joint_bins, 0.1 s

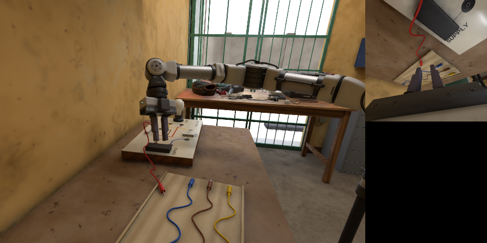R joints 30 95 -90 62 123 -91 68, 833 103 121, -26 41 -87, -60 -78 -19, 22. Torso joints 594. Base. Camera 610 628 360, 27 -91 -31, -96 -29 3

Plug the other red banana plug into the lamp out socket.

123 123 129 120 134 125 135 51 128 128 128 128
